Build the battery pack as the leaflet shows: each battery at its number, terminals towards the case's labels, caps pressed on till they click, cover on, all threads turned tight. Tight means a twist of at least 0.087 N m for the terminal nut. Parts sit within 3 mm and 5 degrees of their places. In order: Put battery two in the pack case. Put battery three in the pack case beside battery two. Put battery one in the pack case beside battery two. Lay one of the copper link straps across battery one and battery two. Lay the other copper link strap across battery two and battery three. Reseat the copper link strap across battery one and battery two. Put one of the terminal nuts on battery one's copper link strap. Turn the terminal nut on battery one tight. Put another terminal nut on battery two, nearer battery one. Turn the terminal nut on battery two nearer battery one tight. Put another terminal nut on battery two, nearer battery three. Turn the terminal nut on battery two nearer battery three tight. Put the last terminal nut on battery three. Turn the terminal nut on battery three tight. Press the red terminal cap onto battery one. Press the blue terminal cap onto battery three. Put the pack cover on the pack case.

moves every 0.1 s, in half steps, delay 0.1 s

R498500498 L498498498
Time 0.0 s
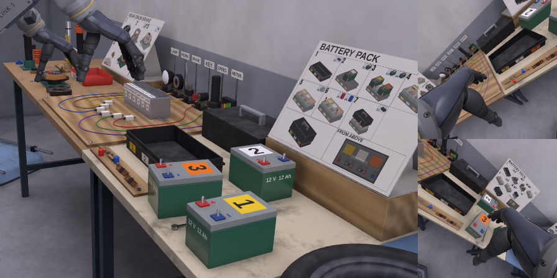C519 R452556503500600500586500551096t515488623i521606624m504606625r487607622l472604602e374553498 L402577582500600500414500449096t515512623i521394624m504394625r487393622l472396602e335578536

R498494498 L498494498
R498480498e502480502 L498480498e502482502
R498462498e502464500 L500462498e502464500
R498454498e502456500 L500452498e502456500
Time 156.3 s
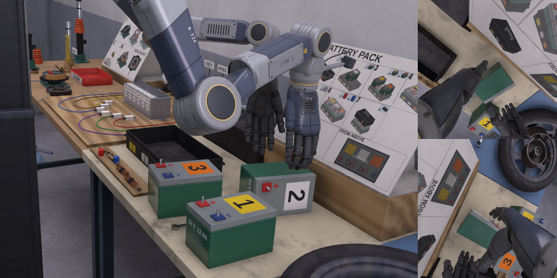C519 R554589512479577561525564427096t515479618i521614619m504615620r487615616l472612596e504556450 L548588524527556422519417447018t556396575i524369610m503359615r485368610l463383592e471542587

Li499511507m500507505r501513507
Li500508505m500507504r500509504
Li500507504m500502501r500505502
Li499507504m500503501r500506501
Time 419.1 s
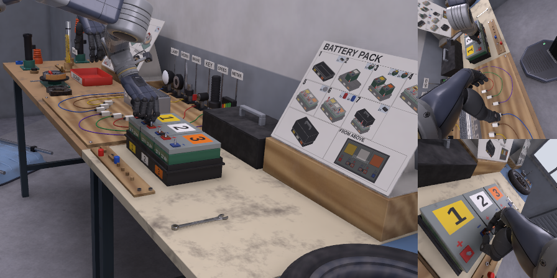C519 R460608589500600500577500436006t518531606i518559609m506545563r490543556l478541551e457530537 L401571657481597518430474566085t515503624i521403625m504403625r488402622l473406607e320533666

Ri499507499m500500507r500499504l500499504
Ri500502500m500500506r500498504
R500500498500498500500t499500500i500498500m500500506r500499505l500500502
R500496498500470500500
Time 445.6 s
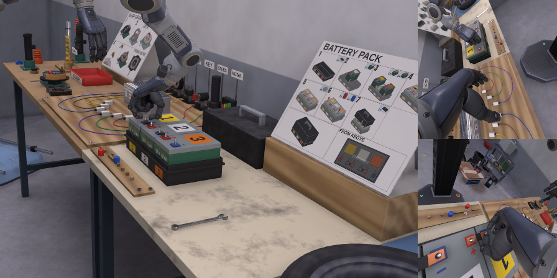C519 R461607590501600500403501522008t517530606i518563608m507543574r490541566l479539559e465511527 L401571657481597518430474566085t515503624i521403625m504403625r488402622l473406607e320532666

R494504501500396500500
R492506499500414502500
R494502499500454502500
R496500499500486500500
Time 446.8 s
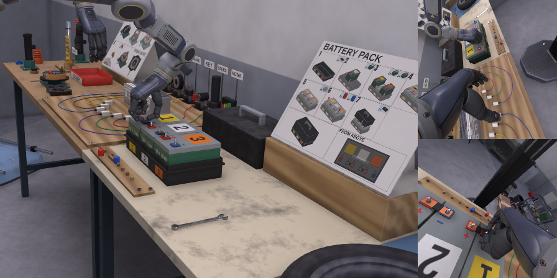C519 R460608591500600500411500455000t517535606i519557609m507543574r490541566l479539559e455518548 L401571657481597518430474566085t515503624i521403625m504403625r488402622l473406607e320532666

Rt500499500i500499499
Rt501502498i501497497m500500498r500500498l500500499
R500500498500514500500m500500497r500500497l500500497
R500500498500552500500t501504499i501496498m500500497
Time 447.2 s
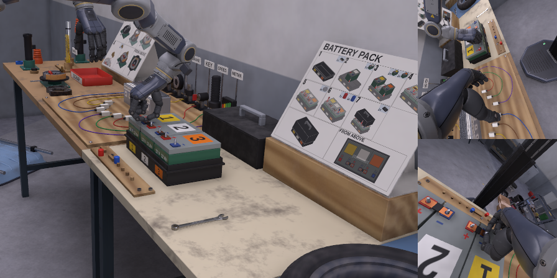C519 R460608591500600500410500456000t518535606i519556608m507544573r490541566l479540559e455518548 L401571657481597518430474566085t515503624i521403625m504403625r488402622l473406607e320532666

R503500496500582498500i500495498m500500497r500500497
R503500496500592500500t500504499m500500497r500500497l500500498
R503500496500594500500t501505498i501494497m500500497l501501498
R503500496500594500500i501493497m500500497r500500497l501501498e525484407
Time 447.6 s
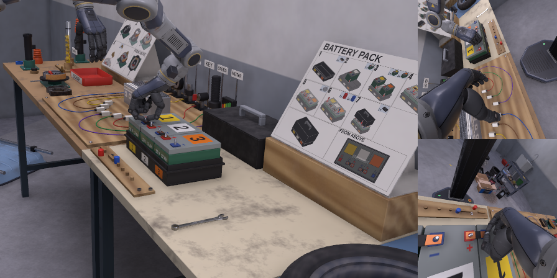C519 R460608591500600499401500514000t517535606i519556608m507544569r490541562l479540556e462517534 L401571657481597518430474566085t515503624i521403625m504403625r488402622l473406607e320532666

R503500496502594500500m500500497r500500497l500501498
R501500494502596500500
R501500494500596500500m500500497r500501497l500500498
R501500494500594500500
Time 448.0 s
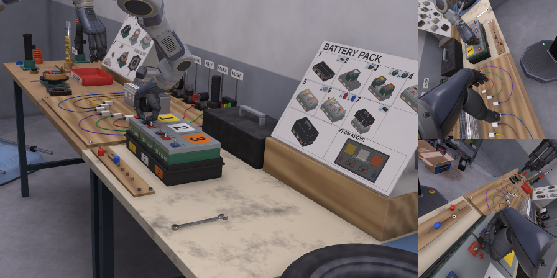C519 R461608591500600500435500576000t517535606i519555608m507544566r490541559l479541553e466512514 L401571657481597518430474566085t515503624i521403625m504403625r488402622l473406607e320532666

R499500494500594500500m500501498l500501498
R497502493500594500500m500501498r499501499
R497500495502584500500
R497500495500562498500e493460556
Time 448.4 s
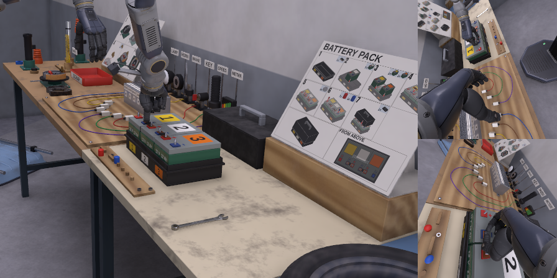C519 R461608590499600500500500600000t517535606i519555608m507545563r490542557l478542551e467499513 L401571657481597518430474566085t515503624i521403625m504403625r488402622l473406607e320532666

R497500495500544498500
R497502493498538500500t501506497r500501499
R495502493498536500500e497502516
R495502495498542500500e502516502
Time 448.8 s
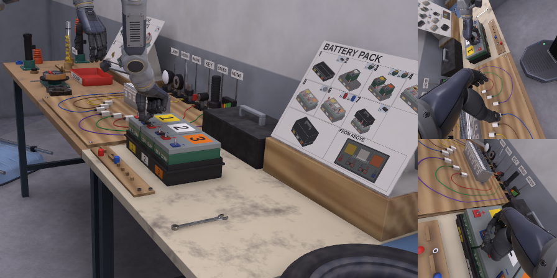C519 R462608590500600500538500593000t517535606i519555608m507545563r490543556l478542551e466494521 L401572657481597518430474566085t515503624i521403625m504403625r488402622l473406607e320532666

R495502495500562500500e504544490
R495502495500582500500e504586474
R495502495500592500500e500614474
R495502495498594502500
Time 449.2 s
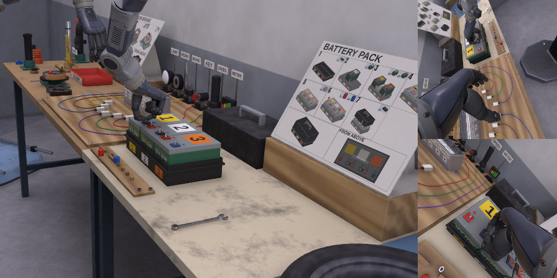C519 R462608590500600501577499564000t517535606i519555609m507545563r490543556l478542551e467503518 L401571657481597518430474566085t515503624i521403625m504403625r488402622l473406607e320533667

R492502497498594502500
R492502499498594500500e478562557
R492502499500594500500e474554563
R492502499500594500500e470552560
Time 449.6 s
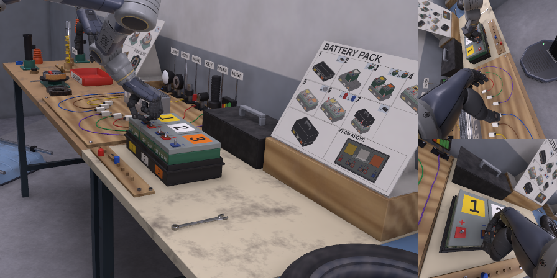C519 R461608589500600500600500498000t517535606i519555608m507545563r490543556l478542551e464521523 L401571657481597518430474566085t515503624i521403625m504403625r488402622l473406607e320532666

R494502501498594500500e470536562
R494502501498584500500
R494502501500550500500
hold
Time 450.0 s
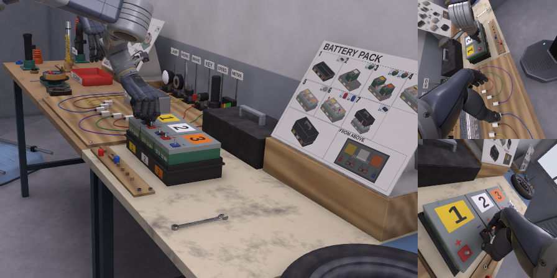C519 R461608589500600500579500438000t517535606i519555608m507545563r490543556l478542551e458530535 L401571657481597518430474566085t515503624i521403625m504403625r488402622l473406607e320532666

hold
R496502501500500500500i501494496
Rt501503499i501497499
Rt500499500i500501500
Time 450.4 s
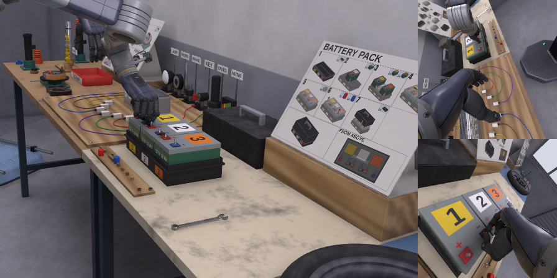C519 R461608589500600500577499436000t517535606i519555608m507545563r490543556l478542551e457531536 L401571657481597518430474566085t515503624i521403625m504403625r488402622l473406607e320532666

Rt500498500i500502500
Rt500496501i499503500
Rt500495500i499504500
R498500498t500496500i499507500m500499503r500499502l500499502
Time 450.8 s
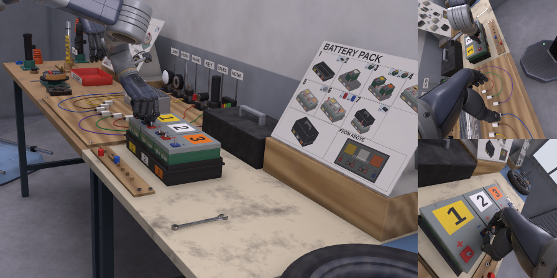C519 R460608589500600500577500436004t517532606i518558608m507545563r490543556l478542551e457531537 L401571657481597518430474566085t515503624i521403625m504403625r488402622l473406607e320532666

Rt500499500i499508500m500499506r500497504l501498503
Ri499507500m500500507r500498506l501498506
R501498496500476500500i499505500m500500506r500499504l500499503e510484491
R503492496500438500500t501500500m500500506
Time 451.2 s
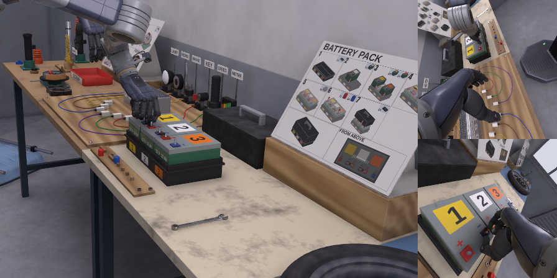C519 R460608589500600500579500438009t517530606i518565607m507544569r490540561l479540555e457531537 L401571657481597518430474566085t515503624i521403625m504403625r488402622l473406607e320532666

R503490496500414500500i500500501r500500502l500500502e530458454
R502492498502408500500i500498500e531450446
R500494498502408500500i500497500r500500502e527448446
R500496498500410500500r500500502l501500502
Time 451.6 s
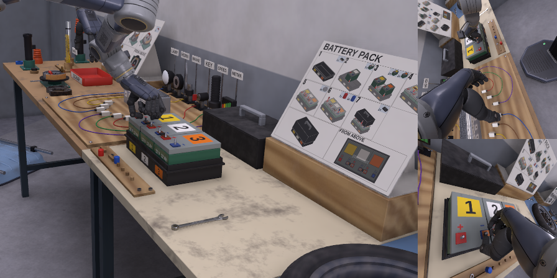C519 R461607589500600500600500497009t518530606i517565608m507544574r490540563l478539558e462522528 L401571657481597518430474566085t515503624i521403625m504403625r488402622l473406607e320532666

R500498498500410500500r500500502e518450442
R502500498500408502500r500500502
R502500498500408502500e508462437
R500502500502408500500e503474442
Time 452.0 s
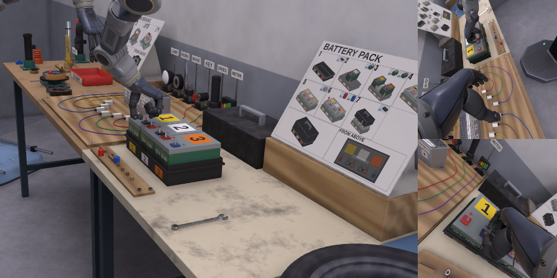C519 R461607589500600499578501563008t518530606i518564608m507544574r490540566l479539559e466511516 L401571657481597518430474566085t515503624i521403625m504403625r488402622l473406607e320532666

R500504500502408500500
R502506502502410500500
R504502503502434500500
R504498503502470502500
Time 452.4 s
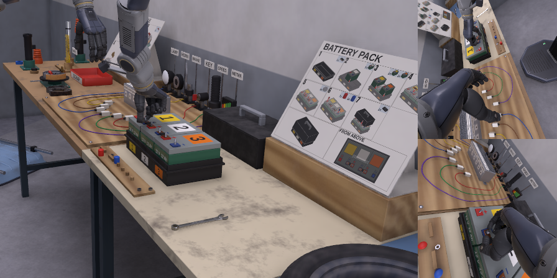C519 R461608589501600499521501598008t518530606i518564608m507544574r490540566l479539559e467501511 L401571656481597518430474566085t515503624i521403625m504403625r488402622l473406607e320532666

hold
hold
hold
hold
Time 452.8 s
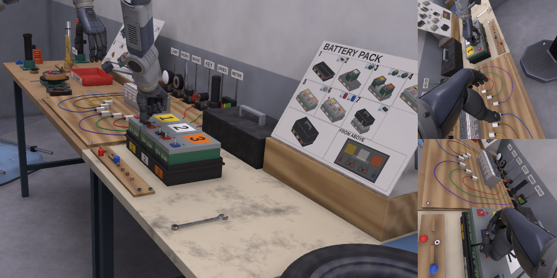C519 R461608590500600499514501599008t518530606i518564608m507544574r490540566l479539559e467498514 L401571657481597518430474566085t515503624i521403625m504403625r488402622l473406607e320532666

hold
R500500500
hold
hold
R498500498500498498500i500499500
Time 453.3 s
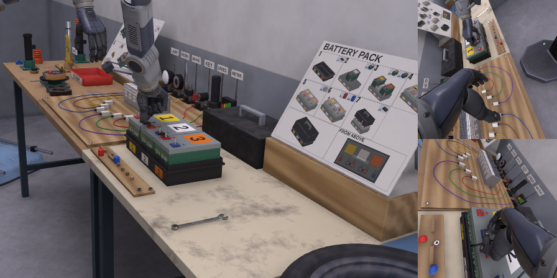C519 R461608590500600500515501599008t518530606i518564608m507544574r490540566l479539559e467498514 L401571657481597518430474566085t515503624i521403625m504403625r488402622l473406607e320532666

R498502498502486498500t500505500i501495500
R498502498502474500500
R500502498500480500500i501495500
R500502500500496500500i500495500
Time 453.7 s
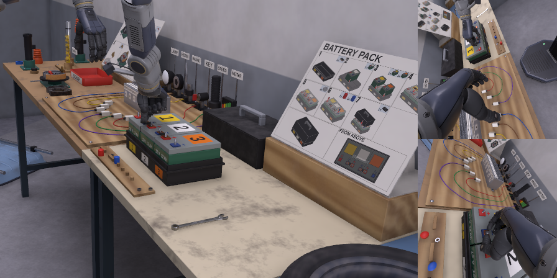C519 R461608590500600500505500600003t518534606i518560608m507544574r490540566l479539559e467497515 L401571656481597518430474566085t515503624i521403625m504403625r488402622l473406607e320532666

R500502500500522500500i500495500
R498502498500546500500t500501500i501495500
R499500496500556500500t500501498i500497498
R499502496500558500500t501502498m499500499r500500499l500500499
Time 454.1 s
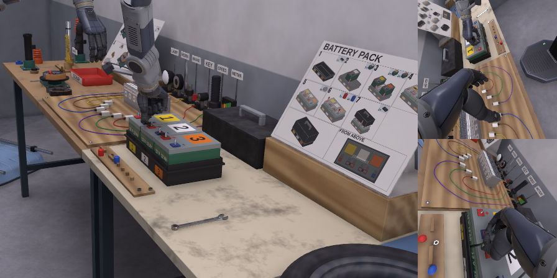C519 R462609590500600500519500598000t517535606i519556608m507544574r490540566l479539559e467500512 L401571657481597518430474566085t515503624i521403625m504403625r488402622l473406607e320532666

R499502496500558500500t501504498i501495497m500500498r500500498l500500498e495568469
R497500495500558500500t501505499r500500497e492564487
R496500497500558498500i501494497m500500498l500500498e492558501
R496502497500554498500t502506498i501493497m500500498
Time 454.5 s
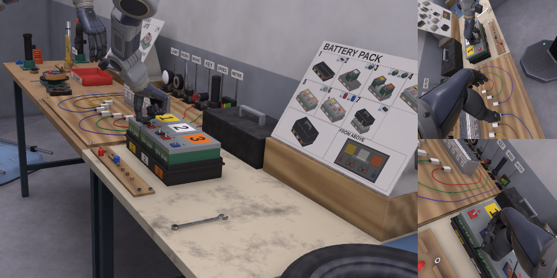C519 R462609590500600500559500581000t517535606i519556608m507544572r490540564l479539558e466514505 L401571656481597518430474566085t515503624i521403625m504403625r488402622l473406607e320532666

R496502497500534500500
Rt502508497i501493497m500500498r500501499l500500499
hold
Rt503509496i502492496r500501498
